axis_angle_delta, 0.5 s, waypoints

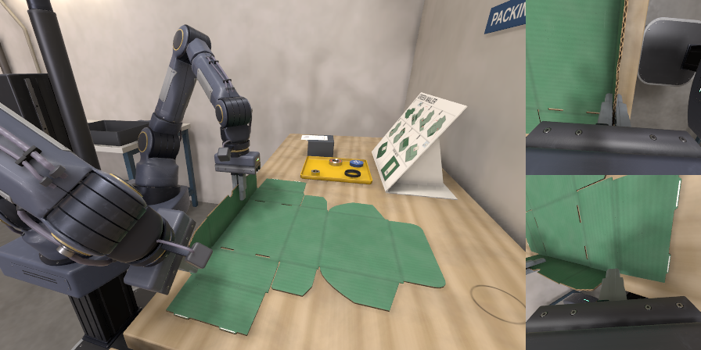R 430 -208 40, 1 57 -82, 0 -82 -57, 0. L 416 64 45, 2 0 -100, -100 1 -2, 3. Base. Camera 664 -503 359, -28 88 -38, 95 30 -2

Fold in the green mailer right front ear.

right position: -3.0 3.6 -0.6; rotation: 1.00 0.05 0.02 10.1
left position: -0.2 0.0 -0.5; rotation: 0.27 0.95 0.14 1.0; gripper: 0.5
base: 0.0 0.0 0.0
